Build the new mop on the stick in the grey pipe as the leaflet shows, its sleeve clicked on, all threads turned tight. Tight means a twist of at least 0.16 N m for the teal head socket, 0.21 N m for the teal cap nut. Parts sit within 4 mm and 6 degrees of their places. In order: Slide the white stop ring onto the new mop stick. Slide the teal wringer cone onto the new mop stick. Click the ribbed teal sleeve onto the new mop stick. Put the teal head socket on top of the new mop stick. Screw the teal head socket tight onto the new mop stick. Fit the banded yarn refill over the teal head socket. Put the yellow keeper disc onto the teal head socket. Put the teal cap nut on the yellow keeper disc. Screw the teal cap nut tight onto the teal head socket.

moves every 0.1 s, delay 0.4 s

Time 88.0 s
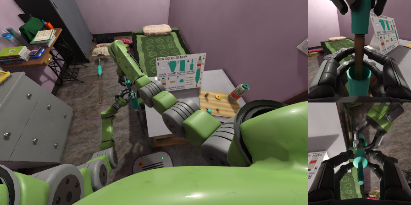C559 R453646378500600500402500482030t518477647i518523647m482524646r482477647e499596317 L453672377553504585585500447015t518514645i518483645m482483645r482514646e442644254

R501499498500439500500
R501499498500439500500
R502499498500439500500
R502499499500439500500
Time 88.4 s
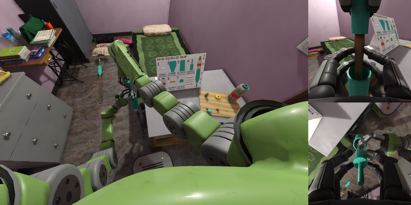C559 R453646378500600500441500419030t518477647i518523647m482524646r482477647e499595316 L453672377553504585585500447015t518514645i518483645m482483645r482514646e442644254

R501499499500439500500
R501499499500439500500
R501499498500439500500
R502499498500438500500
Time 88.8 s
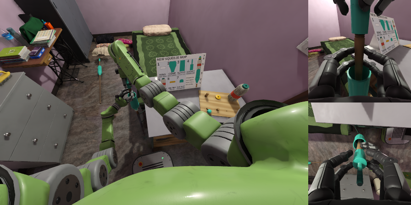C559 R453646378500600500533500405030t518477647i518523647m482524646r482477647e499595316 L453672377553504585585500447015t518514645i518483645m482483645r482514646e442644254

R501499498500438500500
R501499499500439500500
R501499499500439500500t500506500i500494500m500495500r500506500
R502499499500439500500i500489500m500489500r500511500
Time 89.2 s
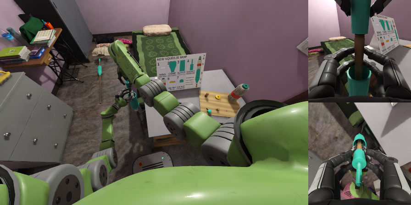C559 R453646378500600500593500463030t518477647i518523647m482524646r482477647e499593316 L453672377553504585585500447015t518514645i518483645m482483645r482514646e442644254

R502499499500439500500t500506500i500494500m500489500
R501499498500439500500t500506500i500494500m500495500r500506500
R501499498500452500500t500502499i500498499r500502499
R502499499500475500500t500507497i500490496m500492497r500510496
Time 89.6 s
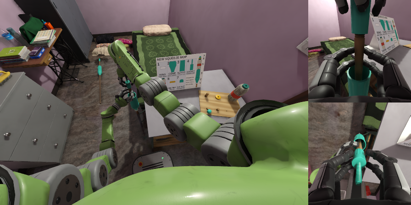C559 R453646378500600500593500537028t518478647i518522647m482523646r482478647e499590316 L453672377553504585585500447015t518514645i518483645m482483645r482514646e442644254

Rt500511494i500482491m500484492r500518491
Rt500515493i500478489m500480490r500522489
R502498499500500500500i500479490
Rt499513495i500481492m500488495r500515494
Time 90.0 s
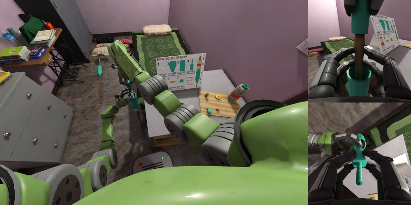C559 R453646378500600500533499594013t519485647i518514647m482514647r482486647e500587315 L453672377553504585585500447015t518514645i518483645m482483645r482514646e442644254

Rt499509496i500485494m500493497r500509496 Lt500469482i500548462m500548463r500454468
R501497498500513500500t499511496i500483493m500491496r500511495
R501498499500536500500t499510496i500485494m500493497r500510496
R501498499501554500500
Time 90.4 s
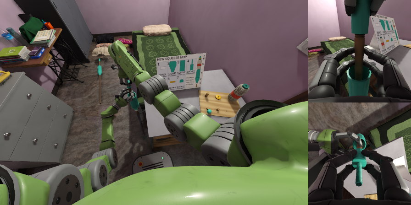C559 R453647378500600500531500595009t519487645i518512645m482508644r482491644e500587315 L453672377553504585585500447015t518514645i518483645m482483645r482514646e442644254

R502498499501560500500i500484493m500491496
R502498498501561500500t499513495i500481492m500489495r500513494
R502498499500561500500t499514494i500479490m500487494r500515493
R502498499500561500500t499515493m500486494r500516492
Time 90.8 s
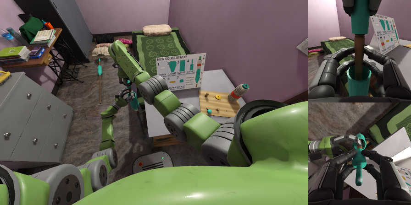C559 R453647378500600500559500581009t519487646i518512646m482508644r482491645e500588316 L453672377553504585585500447015t518514645i518483645m482483645r482514646e442644254

R502498499500561500500
R502498499501561500500m500487494
R502498499501562500500t499513494m501488494r501515493
R502498499501562500500
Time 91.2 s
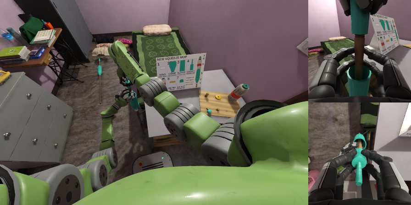C559 R453647377500600500600500508008t519487646i518511646m482508644r482491645e500591315 L453672377553504585585500447015t518514645i518483645m482483645r482514646e442644254

R502498499500561500500
R503498500500561500500i501481491r501514494
R503498500500561500500
R503498499501561500500
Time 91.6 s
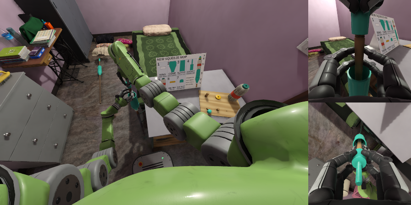C559 R453647377500600500571500430008t519487646i518511646m482508644r482491645e499594316 L453672377553504585585500447015t518514645i518483645m482483645r482515646e442644254

R503498499501561500500i501481491m501489495r501513494
R503498499500562500500
R503498499500562500500
R503498499500561500500
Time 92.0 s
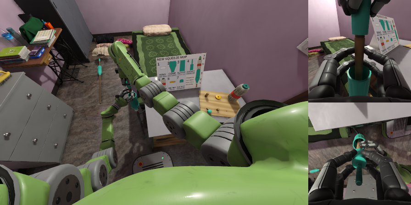C559 R453647377500600500493500400008t519487646i518512646m482508645r482492645e499595316 L453672377553504585585500447015t518515645i518483645m482483645r482515646e442644254

R502498499501561500500i501481491m501489495r501512494
R502498499501561500500i501481491m501490495r501512494
R502498498500561500500i501481491m501490495r501511494
R503498498500561501500i501481491m501490495r501511495
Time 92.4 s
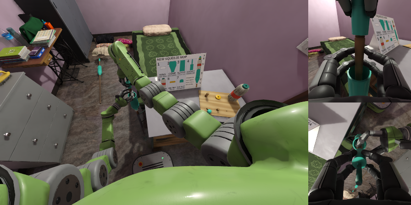C559 R453647378501600500420501441008t519487646i518512646m482508645r482492645e499597316 L453672377553504585585500447015t518515646i518483645m482483645r482515646e442644254

R502498498501561500500i501481491m501489495r501512495
R502498499501562500500i501480490m501488494r501512494
R502498499500561500500i501480490m501488494r501513494
R502498498500561501500t499507497i501490496m501494497r501507497
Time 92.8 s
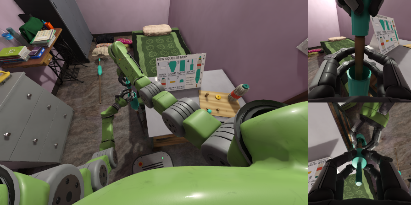C559 R453647378501600500402501522009t519487646i518512646m482508645r482492645e499597316 L453672376553504585585500447015t518515646i518484645m482483645r482515646e442644254

R502498498501561500500t500501500i500500501m500500501r500501500
R502498498501549500500t500499500i500501500m500501500r500499500 Li499547463m499547465r499454467
R502498498500525500500t500499500i500501500m500502500r500498500
R502499498500494500500t500498499i500502499m500502499r500498499
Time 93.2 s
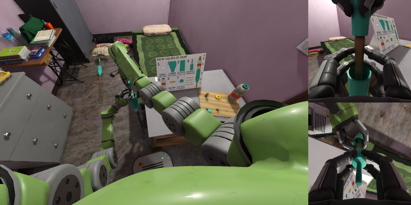C559 R453647378501600500453500588009t519487646i518512646m482508644r482492645e499598316 L453672377553504585585500447015t518515646i518483645m482483645r482515646e442644254

R501499499500465500500t500498499i500502499m500503500r500497499
R501499498500447500500t499492500i500509500m500512501r500488500
R501499498499440500500t499490501i500509500m500514502r500487501
R502499498499439500500t499493501m500511502
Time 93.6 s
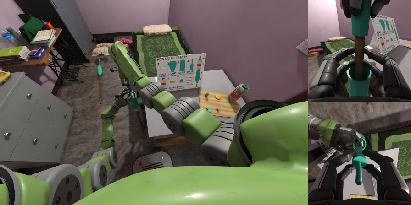C559 R453647378501600500505500600013t520485646i518514647m482510645r482490646e499598316 L453672377553504585585500447015t518515645i518483645m482483645r482515646e442644254

R502499499500439500500t500499500i500502500m500504501r500496501
R502499499500439500500t500502500
R501499498500439500500r500501500
R501499499500439500500
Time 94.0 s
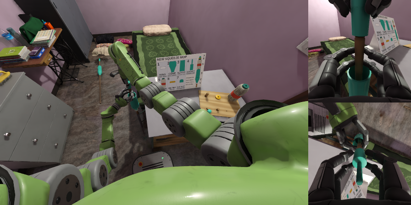C559 R453647378500600500437500578030t519476646i518522646m482521646r482478646e499598316 L453672377553504585585500447015t518515645i518483645m482483645r482515646e442644254

R501499498500439500500
R502499498500439499500
R502499498500439499500
R501499499500439500500e500498501
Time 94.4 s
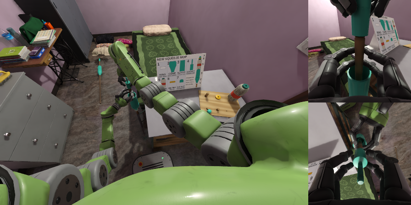C559 R453647378500600500400500503030t519477647i518523646m482523647r482476647e499597316 L453672377553504585585500447015t518515645i518483645m482483645r482515646e442644254

R501499499499439500500
R501499499499439500500
R501498499500439500500
R502499498500439500500
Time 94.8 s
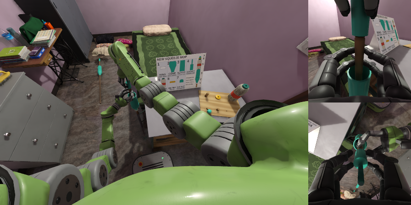C559 R453647378501600500433501426030t519477647i518523646m482523647r482476647e499596316 L453672377553504585585500447015t518515645i518483645m482483645r482515646e442644254

R502500498500439500500e500500500 Le499498502
R501499499500439500500
R501499499500439500500
R501499498500439500500
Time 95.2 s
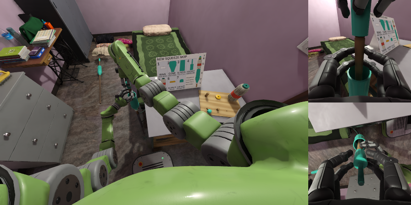C559 R453647378501600500512500401030t519477647i518523646m482523647r482476647e499594316 L453672377553504585585500447015t518515645i518483645m482483645r482515646e442644254

R502499498500439500500 Li499547463m499547465r499453466
R502499498500439500500
R502499499500439500500
R501499499499439500500t500506500i500495500m500494500r500505500
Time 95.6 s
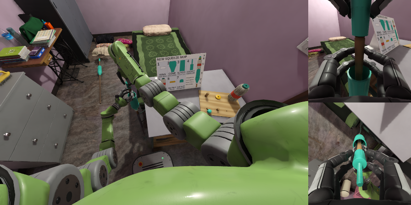C559 R453647378501600500583499445030t519477647i518523646m482523647r482476647e499594316 L453672377553504585585500447015t518515645i518483645m482483645r482515646e442644254

R501499499499439500500t500511500i500489500m500489500r500511500
R501499499500439500500t500503499i500496499m500496499r500504499
R502499499500439500500t500508497i500488496m500488496r500512496
R502499498500452500500t499500500i500497500m500497500r500501500
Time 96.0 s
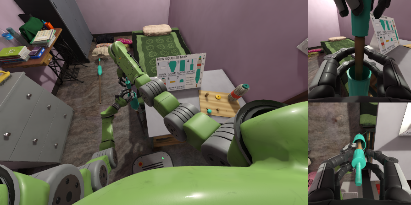C559 R453647378501600500596499527029t519477647i518523646m482523647r482477647e499592316 L453672377553504585585500447015t518515645i518483645m482483645r482515646e442644254

R502498498500475500500t500503499i500496499m500496499r500504499
Rt500508497i500490496m500491496r500512495
Rt500514494i500482491m500482491r500521490
Ri500481491m500482491
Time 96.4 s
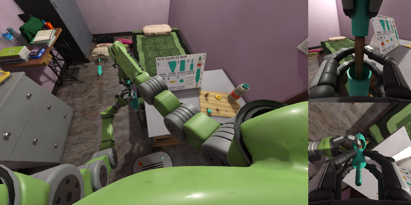C559 R453647378501600500543499590011t519486645i518513645m482513645r482485645e499588316 L453672377553504585585500447015t518515646i518483645m482483645r482515646e442644254

R502498499500513501500r500517493
R502498499500535501500m500484493r500516493
R502498499500553500500t499513495i500482492m500483493r500517493
R502498499500560500500
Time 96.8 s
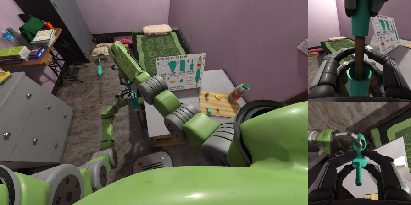C559 R453647378501600500532499595008t519488645i518512645m482510644r482488644e499587315 L453672377553504585585500447015t518515646i518484645m482483645r482515646e442644254

R501498499501561500500
R501499499501561500500
R502499499501561500500
R502499499500561500500
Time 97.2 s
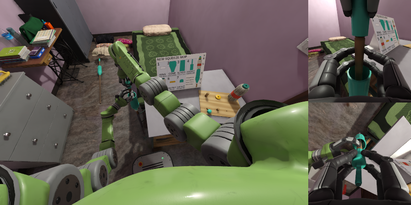C559 R453647378501600500575500566007t519488645i518511644m482509644r482488645e500589316 L453672377553504585585500447015t518515645i518483645m482483645r482515646e442644254

R502499499500561500500
R502499499501561500500t499514493i500481491m500482491r500519492
R502499499501561500500
R502499499500561500500
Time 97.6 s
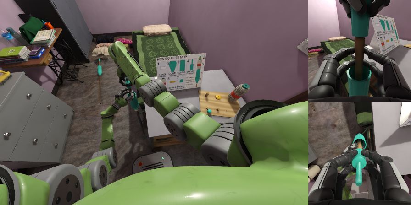C559 R453647378500600500599500487006t519489646i518511645m482509645r482489645e499593316 L453672377553504585585500447015t518515645i518483645m482483645r482515646e442643254

R502499500500561500500
R502499500501561500500
R503499499501561500500
R503499499500561500500
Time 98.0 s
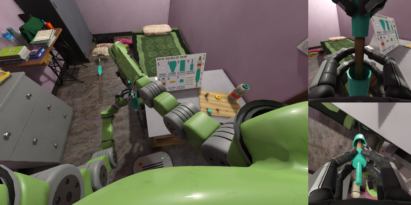C559 R453647377500600500555500416006t519489645i518511645m482509645r482489645e499595316 L453672377553504585585500447015t518515646i518483645m482483645r482515646e442643254

R503499499500561500500
R503499500500561500500
R502499499500561500500
R502499499500561500500
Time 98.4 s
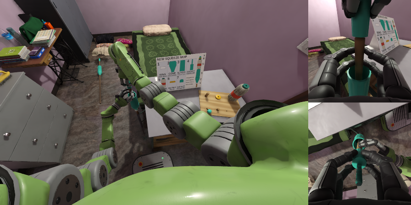C559 R453648377500600500472500404006t519489645i518511645m482509645r482489645e499597316 L453672377553504585585500447015t518515646i518484645m482483645r482515646e442643254

R502499499500561499500t499513494i501480491m501481490r501517492
R503499499500561499500
R503499499501561500500
R503499499501561500500
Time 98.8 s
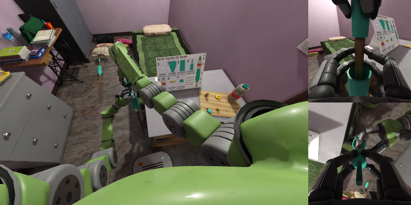C559 R453648378500600500409500458006t519489645i518511645m482510645r482489645e499597316 L453672377553504585585500447015t518515646i518484645m482483645r482515646e442644254

R502499499500561500500
R502499499500561500500
R502499499500561500500t499507497i500490496m500490496r500509497
R502499499501561500500t500501500i500500501m500500501r500501500 Lt501468481i499547463m499547465r499453465
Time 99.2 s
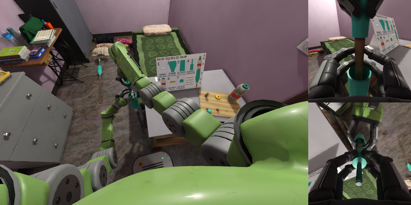C559 R453648378500600501409500541006t519489645i518511645m482509645r482489645e499598316 L453672377553504585585500447015t518515646i518484645m482483645r482515646e442644254

R502499499501548500500t500499500i500501500m500501500r500499500
R502499498500525500500t500499500i500501500m500501500r500499500
R502500498500494500500t500499499i500502499m500502499r500498499
R502500498500465500500t500498499i500502499m500502499
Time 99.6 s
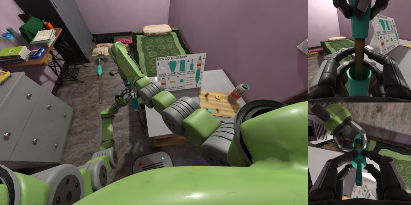C559 R453648378500600500472500596007t519489646i518511645m482510645r482489645e499598316 L453672377553504585585500447015t518515646i518483645m482483645r482515646e442644254

R502499498500446500500t499492500i500509500m500510500r500491500
R502499498500439500500t499490501i500510501m500513501r500490501 Li499547464m499547466r499453466
R501498499500439500500t499491501i500510501r500492501 Li499547464m499547466r499453466
R501499499500439500500t499497500i500503501m500504501r500497501 Li499547463m499547465r499453465
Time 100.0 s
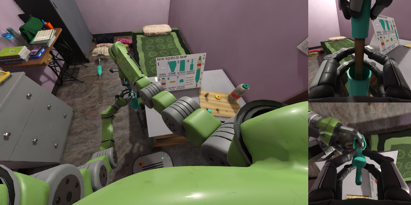C559 R453648378500600500492500600012t520486646i518514646m482512645r482486645e499598316 L453672377553504585585500447015t519515645i518483645m482483645r482515646e442644254

R501499498499439500500
R502500498499438500500t500501500
R501499498500438500500
R501499499500439500500i500499500
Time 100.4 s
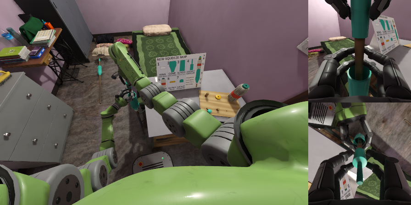C559 R453648378500600501421500561032t519476646i518524646m482524646r482477646e499598316 L453672377553504585585500447015t519515645i518483645m482483645r482515646e442644254

R501499498500439500500
R502498499500438500500
R502499498500438500500t500505500i500495500m500495500r500505500e500500501 Le499498502
R501499499500439500500t500511500i500489500m500489500r500510500
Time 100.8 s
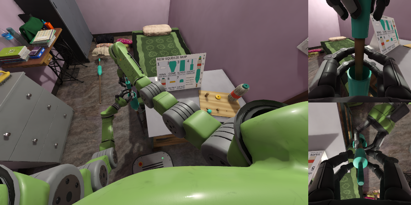C559 R453648378500600500402500479031t519477646i518524647m482523647r482477646e499597316 L453672377553504585585500447015t519515645i518483645m482483645r482515646e442644254

R501499498500439500500t500504500i500497500m500497500r500503500
R502499498500438500500t500505499i500492498m500492498r500508498
R502499498500451500500t500508496i500486494m500485494r500514494
R502499499500474500500t500516493i500477489m500476489r500523490
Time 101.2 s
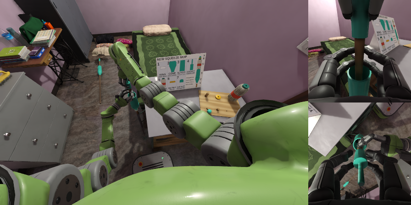C559 R453648378500600500453500412026t519479646i518521647m482521647r482479646e499596316 L453672377553504585585500447015t519515645i518483645m482483645r482515646e442644254

R502499499i500480491m500479490 Lt499468482i499547464m499547466r499453465
hold
Rm500481491
R502497499501512500500
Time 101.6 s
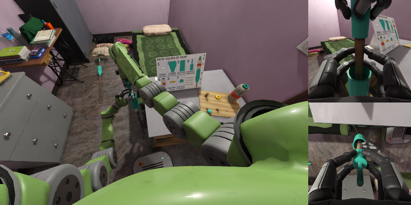C559 R453648378500600500525500403007t519488644i518511645m482513645r482487645e499596316 L453672377553504585585500447015t519515645i518483645m482483645r482515646e442643254

R502497499501531500500
R502497499501546500500
R502497499500551500500
R502497499500552500500
